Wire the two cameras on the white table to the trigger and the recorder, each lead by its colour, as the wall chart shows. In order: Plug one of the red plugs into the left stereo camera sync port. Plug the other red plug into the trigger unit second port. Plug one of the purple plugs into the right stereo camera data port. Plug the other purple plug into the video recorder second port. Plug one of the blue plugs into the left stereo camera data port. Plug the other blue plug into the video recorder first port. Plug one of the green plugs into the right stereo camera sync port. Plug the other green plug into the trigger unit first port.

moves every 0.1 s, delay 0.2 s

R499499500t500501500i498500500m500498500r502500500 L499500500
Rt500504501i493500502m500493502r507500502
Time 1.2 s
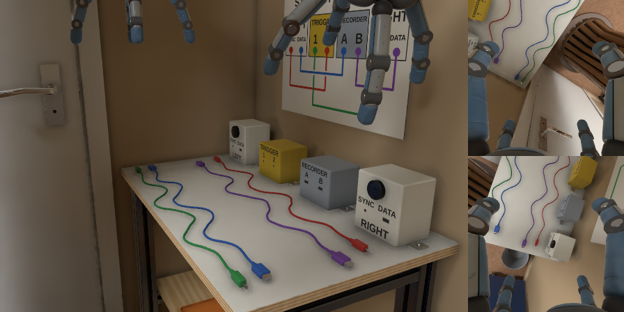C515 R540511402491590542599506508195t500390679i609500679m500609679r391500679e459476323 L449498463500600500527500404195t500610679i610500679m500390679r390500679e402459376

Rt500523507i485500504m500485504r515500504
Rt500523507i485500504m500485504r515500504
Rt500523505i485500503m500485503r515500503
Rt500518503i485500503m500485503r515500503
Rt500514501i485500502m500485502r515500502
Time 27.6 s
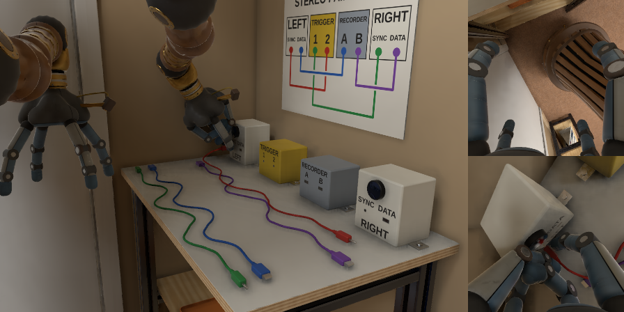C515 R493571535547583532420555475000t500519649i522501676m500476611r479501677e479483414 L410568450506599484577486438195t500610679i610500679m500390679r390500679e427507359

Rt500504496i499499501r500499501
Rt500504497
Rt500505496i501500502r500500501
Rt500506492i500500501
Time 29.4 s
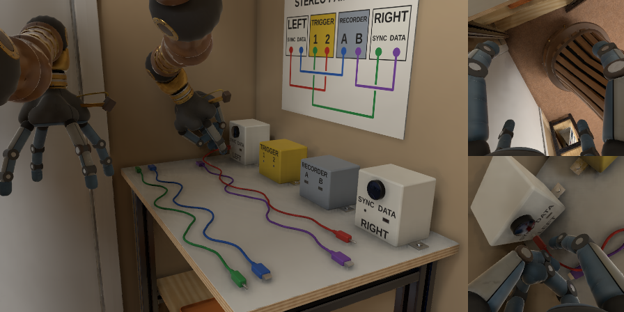C515 R487573531548581533424557469000t500518651i520500679m500477611r480500679e480487411 L410568450506599484577486438195t500610679i610500679m500390679r390500679e427507359

hold
Ri494500500r506500500
hold
Rt500505495i494500499r506500499
Rt500505496i493500499r508500498
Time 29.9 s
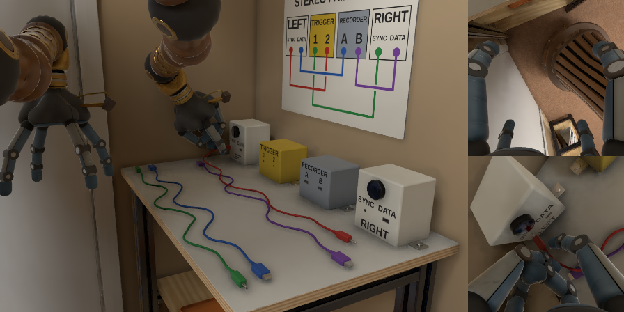C515 R487573531548581533424557469000t500518649i518500679m500476611r483500679e480487411 L410568450506599484577486438195t500610679i610500679m500390679r390500679e427507359

Ri492500498r508500497
Rt500505496i492500497r508500497
R500499499t500505496i490499495r509500496
Rt500505495i489499494r509499496
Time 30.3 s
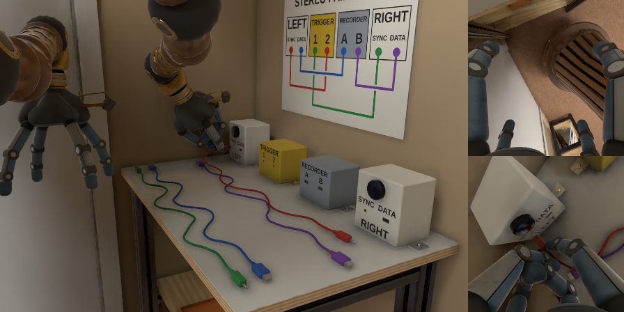C515 R487573531548581533424557469000t500518651i511500679m500476611r489501678e480487411 L410568450506599484577486438195t500610679i610500679m500390679r390500679e427507359

Rt500505493i488499493r510498495
Ri487498492r512498493
Rr513497492
Rt500505494
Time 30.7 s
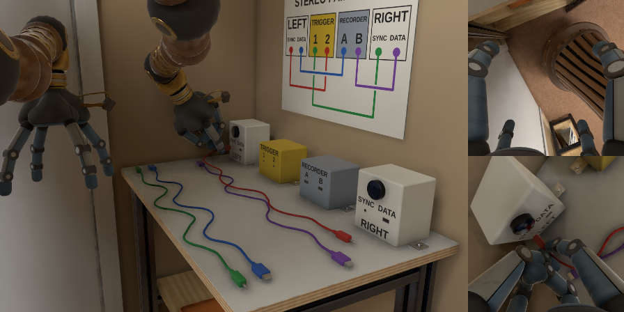C515 R487573531548581533424557469000t500518650i511500679m500476611r490500678e480487411 L410568450506599484577486438195t500610679i610500679m500390679r390500679e427507359

hold
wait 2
R502498500
hold
R504497501
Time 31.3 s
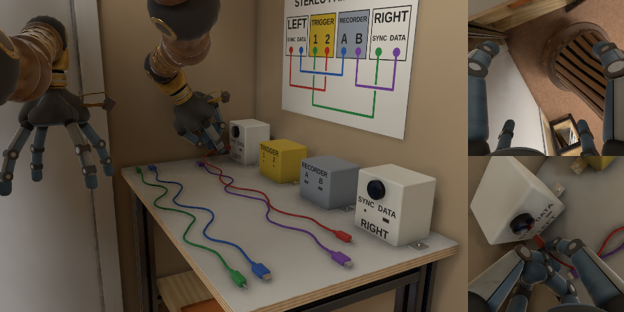C515 R487573532547581533424557469000t500518650i511500678m500476611r490500678e480487411 L410568450506599484577486438195t500610679i610500679m500390679r390500679e427507359

R505498502 L500500499
R506498502
R507499501
R509499501t500505494i490498495r508499496
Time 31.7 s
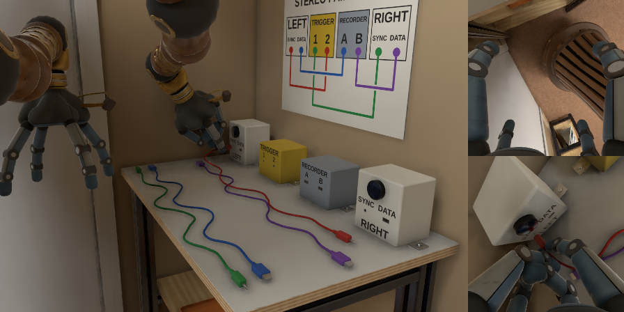C515 R488572532547582533424557469000t500518649i511501678m500476611r490501678e480486412 L410569450506599484577486438195t500610679i610500679m500390679r390500679e427507359

R509498501i489495494r511496493
R510498502i489492494r513493492
R510498502i488491493r513491492
R509498501t500505495
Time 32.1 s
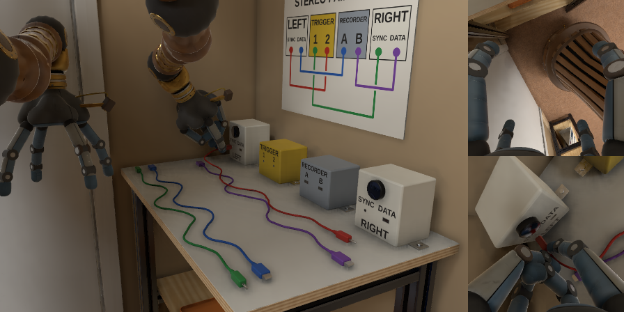C515 R489572533547582533424557468000t500518648i511504678m500476611r491504678e480486412 L410568449506599484577486438195t500610679i610500679m500390679r390500679e427507359

R508498501i487491492r513491492
hold
hold
R507498500
R506498500
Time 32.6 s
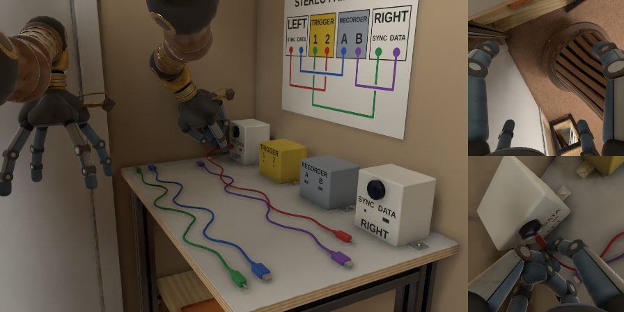C515 R490571533547582533424557468000t500518650i511503678m500476611r491502678e480485412 L410568450506599484577485438195t500610679i610500679m500390679r390500679e427507359

R504498499
R502498498
R501498497
R500497497
R500497497
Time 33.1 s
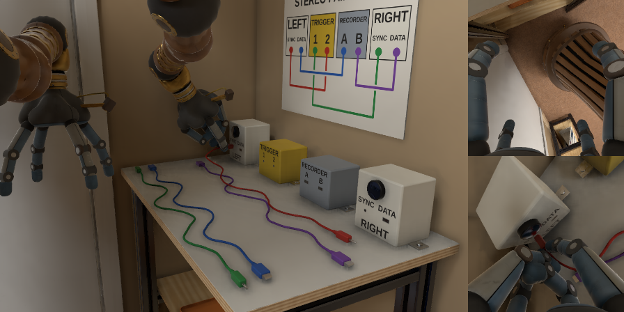C515 R489571533547582533424557468000t500518649i511499678m500476611r491499678e480486412 L410569450506599484577485438195t500610679i610500679m500390679r390500679e427507359

Ri492502496r506503497
Ri490504496r509505495
R501498498t500505495i490506495r511507493
Ri489504494r513505492
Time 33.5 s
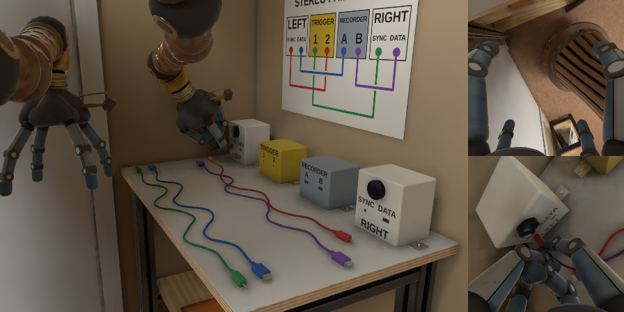C515 R489571533547581533424557469000t500518649i511500679m500476611r490500678e481486411 L410568450506599484577486438195t500610679i610500679m500390679r390500679e427507359

Rt500505496i487502492r513503492
Ri501502499r499502499
Rt500504497i506501501r494502501
Rt500505496
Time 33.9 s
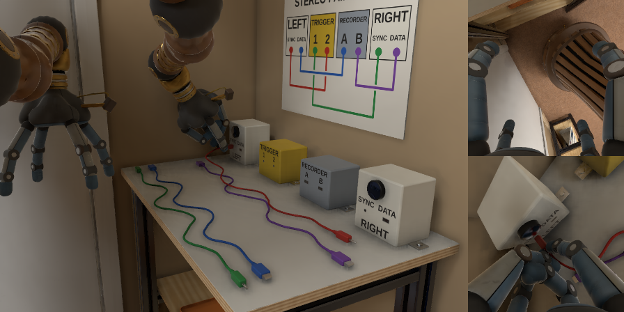C515 R489571533548581533424557469000t500518651i511503679m500476611r490503678e481486411 L410569450506599484577486438195t500610679i610500679m500390679r390500679e427507359

Rt500505493i506499501r494500501
Rt500505493i506498500r494497500
Ri504497499r495496500
Rt500505494i502498500
